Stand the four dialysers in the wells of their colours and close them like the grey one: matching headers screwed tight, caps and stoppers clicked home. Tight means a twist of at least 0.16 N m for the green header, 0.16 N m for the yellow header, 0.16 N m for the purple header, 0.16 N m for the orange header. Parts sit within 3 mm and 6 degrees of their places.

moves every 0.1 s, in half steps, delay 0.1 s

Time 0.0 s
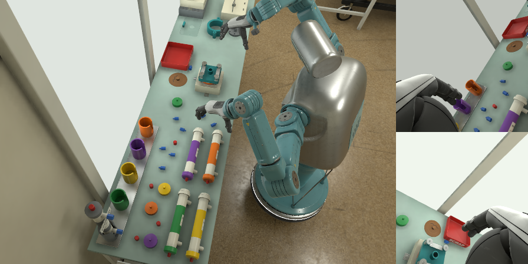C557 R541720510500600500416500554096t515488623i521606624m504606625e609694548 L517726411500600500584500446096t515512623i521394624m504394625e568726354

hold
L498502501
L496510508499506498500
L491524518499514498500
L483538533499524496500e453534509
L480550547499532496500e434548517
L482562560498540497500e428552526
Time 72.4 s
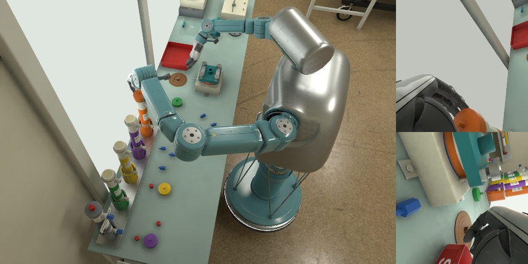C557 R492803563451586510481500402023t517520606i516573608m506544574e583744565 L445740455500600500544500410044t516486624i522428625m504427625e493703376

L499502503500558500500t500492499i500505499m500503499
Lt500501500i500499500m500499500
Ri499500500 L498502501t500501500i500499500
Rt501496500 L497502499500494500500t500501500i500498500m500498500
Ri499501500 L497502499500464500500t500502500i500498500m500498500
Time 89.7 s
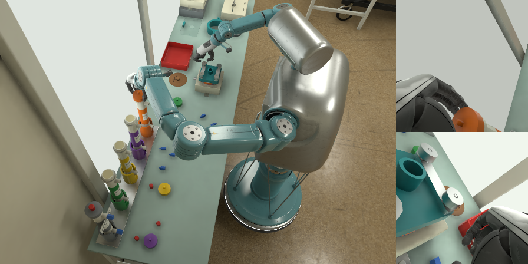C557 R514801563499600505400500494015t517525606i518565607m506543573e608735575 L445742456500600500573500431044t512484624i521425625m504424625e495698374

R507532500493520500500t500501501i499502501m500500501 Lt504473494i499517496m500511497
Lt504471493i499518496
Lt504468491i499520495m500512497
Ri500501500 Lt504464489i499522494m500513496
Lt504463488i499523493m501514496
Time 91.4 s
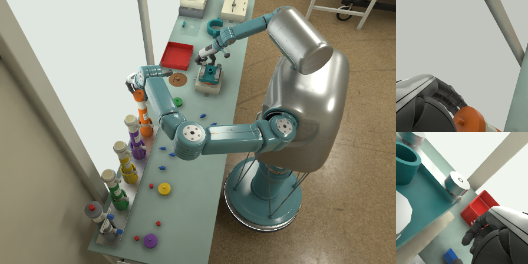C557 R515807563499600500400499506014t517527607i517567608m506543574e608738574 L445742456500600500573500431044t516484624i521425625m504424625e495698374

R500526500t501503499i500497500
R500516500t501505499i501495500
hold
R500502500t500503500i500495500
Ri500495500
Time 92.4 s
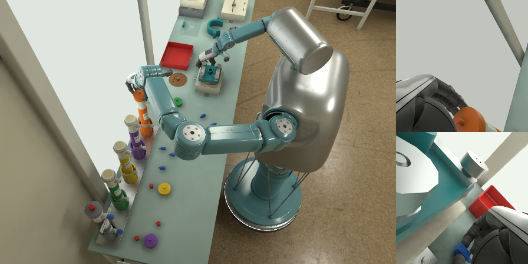C557 R516813562500600499400500506003t518533605i519558605m506543572e607740573 L445742456500600500573500431044t516484624i521425626m504424626e495698374

R494474502m500500497
R483446504500498500500i503484492m500500497 Lt501471493i499518496m501510497
R459420508500488500500t502517491m500500497 Lt502467491i499520495m501511497
R435406510500480500500 Lt502464489i499522494m501513496
R422412494500474500500m500500497 Lt502462488i499523493
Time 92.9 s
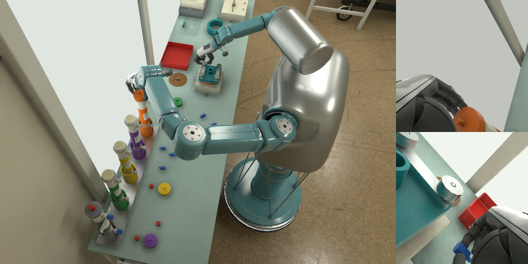C557 R511802563500600499400500502002t518534605i518559607m506543568e605737574 L445742456500600500573500431044t515484624i521425625m504425625e495698374

R420428469500472500500
R421448432500468500500m500500497
R428466399500462500500e415498470 Lt502466490i500522494m501512496
R438482381501460502500e419500465 Lt501474494i500517497m501510498
R447494372501458502500m500501499
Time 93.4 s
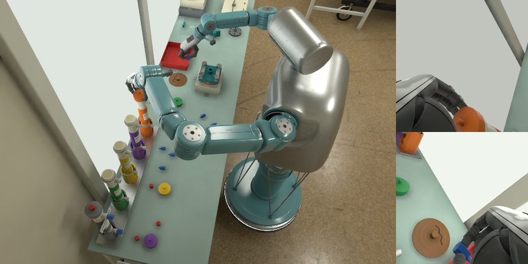C557 R489784547500600499405500469002t518534606i518559607m506543564e580735567 L445742456500600500573500431044t515484624i521425625m504424625e495698374

R454502370500458500500 Lm500510497
R460508368500458500500
R472518367500460500500
R488532373500462500500
R516550401500466500500e477524465 Lt502471493i499518495
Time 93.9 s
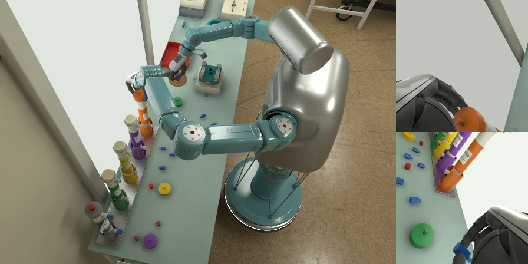C557 R479787511501600500424501435002t518534606i518559607m506544563e561739552 L445742456500600500573500431044t515484624i522425626m504424625e495698374

R541564432498472501500 Lt502468492i499520495m500512497
R561582462498476501500 Lt503464490i499523494m500513497
R566590480500480500500 Lt503463488m501514496
R548578490500486500500
R526558495t502513493i503487493
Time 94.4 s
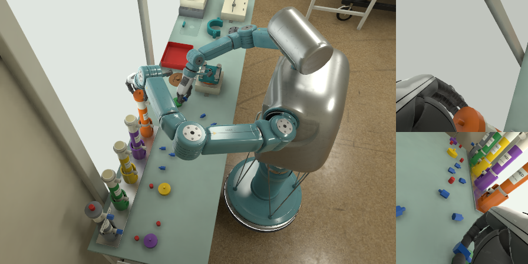C557 R490805498500600500440500420002t518534606i518559607m506544563e565748551 L445742456500600500573500431044t515484624i522425625m504424625e495698374

R509530499t501505498i501495498
Rt500499500i500500501 Lt502470492i498519495m500512497
Rt500499500i500501500 Lt502474494i498517496m500510497
Rt500498499i500502499
Rt500498499i500502499
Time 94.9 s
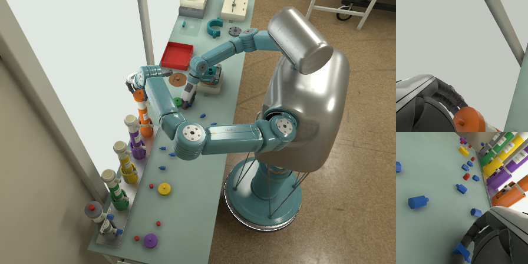C557 R493812497500600500442500418005t518532606i518561608m506544563e567751550 L445742456500600500573500431044t515484624i521425625m504424625e495698374

Rt499494500i499506500m500500502
Rt499493501i499507501m500499506
R500496500t499496500i499505500m500498507 Lt503469492i499519495m500511497
R500484500504500507500t500499500m500499507 Lt503466491i499521495m500512497
R500474500511502517500m500500505 Lt504462488i499524493m501513496
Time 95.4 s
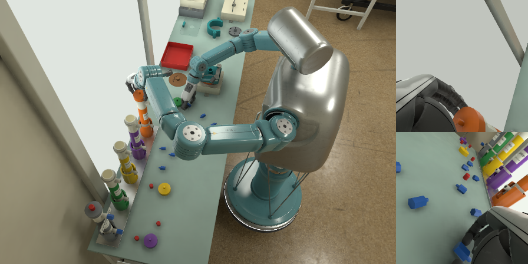C557 R493812497500600500442500418015t517525606i517568608m506543568e567751550 L445742456500600500573500431044t515484624i521425625m504424625e495698374

R503478501524506529500m500501504e517482525
R504484499536508543500
R507488496539508551500
R504492495543510553500 Lt503464489i499523494
R499490498540510550500 Lt502471493i499518496m500511497
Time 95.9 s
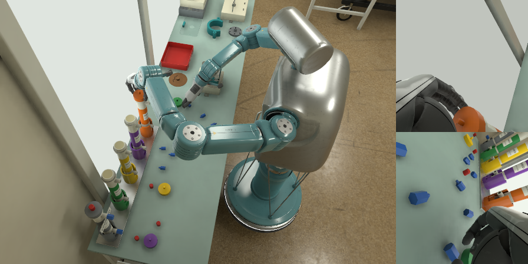C557 R493807498467590528437501422015t517526606i517568607m506544574e574754554 L445742456500600500573500431044t516484624i522425625m505424625e495698374

R496488501532508541500 Lt502473494i499517496m500510498
R497492502522506526500
R498496501
hold
hold
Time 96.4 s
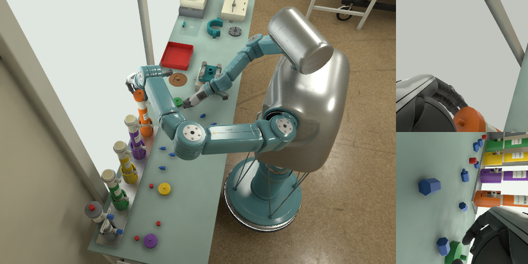C557 R492804498448571547433500426015t517526606i517568607m506544574e577760550 L445742456500600500573500431044t516484624i522425625m504424625e495698374

Lt502469492i498519495m500511497
Lt503466490i498521494m500512496
R499510498 Lt503462489i499523494m501513496
R497524499501498502500
R497534499
R497534499
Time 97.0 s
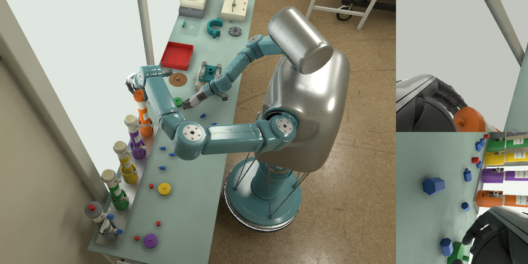C557 R492807498447571547433500425015t517526606i517568607m506544574e578762549 L445742456500600500573500431044t516484624i522425625m504425625e495698374

R499524498t500505500i500496500 Lt502469492i498519495m500511497
R500512500 Lt502473494i498516497m500509498
Ri500496500
R500502500i500496500
Ri500496500
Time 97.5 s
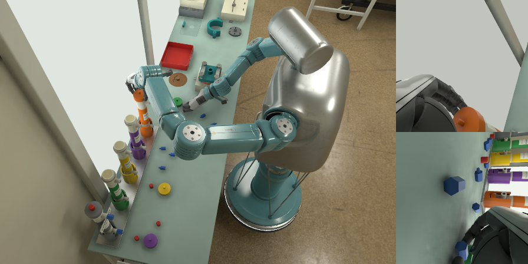C557 R491812498447570547433500425009t517530606i518564607m506544574e579763548 L445742456500600500573500431044t516484624i521425626m504424625e495698374

Rt501501500i501495500
Rt501503500i501495500 Lt502469492i500520495m501511497
Rt501502499i501497499 Lt502466490i500522494m501512496
Rt501510495i501491495m500500498 Lt503463489i499524493m501514496
R499496498t502516491i503485490m500500497
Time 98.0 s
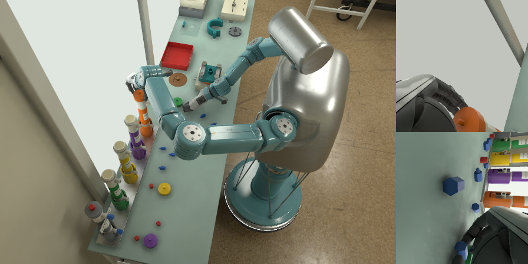C557 R491812498447571547433500425005t518532606i518560607m506544573e579763548 L445742456500600500573500431044t516484624i521425625m504425625e495698374

R496472491500498500500i503486491m500500497 Lm500513496
R488446479500494500500t501512495i502489495m500500497e472476504
R477424458499488498500t500507498i501493497m500500497e452462500 Lt502467491i500520495m501511497
R469410439498480497500m500500497 Lt501473494i500516497m501509498
R463404426498472497500m500500497
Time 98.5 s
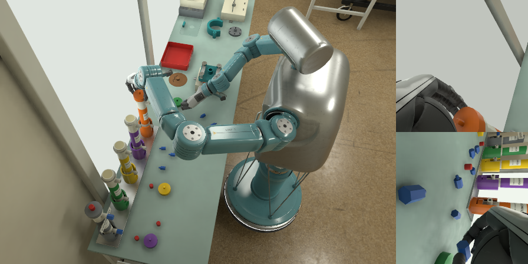C557 R487796489444572542441500420003t518534606i518559607m506544568e569756548 L445742456500600500573500431044t516484624i521425625m504424625e495698374

R460404421497466495500m500500497
R456408419496464493500 Li499517496
R453410418496462493500m500500497
R450412418497462495500 Lt502470492i499519495m501511497
R447412420498466494500t501508496i502491495m500501498 Lt502466491i499521495m501512497
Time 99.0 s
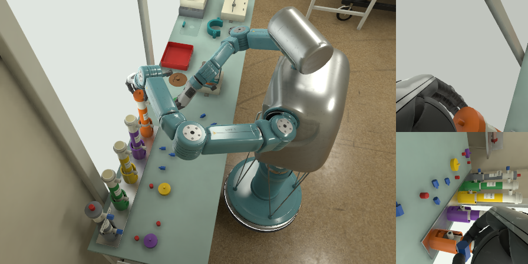C557 R474771466437575520470500404003t518534606i518559607m506544564e551738539 L445742456500600500573500431044t515484624i521425625m504424625e495698374

R441418426498472494500t501510495i502489494 Lt503463489i499523494m500513496
R439430437498478497500t501512494i503487493m500501499
R441452462497486499500t501514492i503485491
R453474483499492498500t501516491i502484490
R475490495t502517491i499483489 Lm501513496
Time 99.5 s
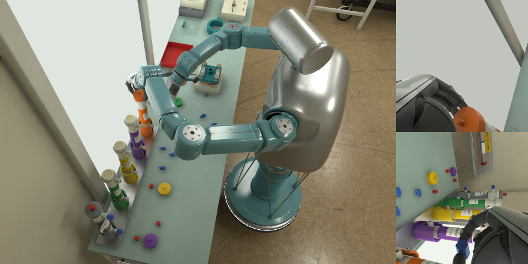C557 R459756452437578508488500401003t517534605i521559607m506545563e540724523 L445742456500600500573500431044t516484624i522425625m504424625e495698374

R492496498 Lt501471493i499518496m501510497
Rt502514493i502485491 Lt501473493i499517496
Rt502510495i501488493m500501499
R498502501500502500500t501506497i500492495
R491502501499508498500e498490497 Lt501472493
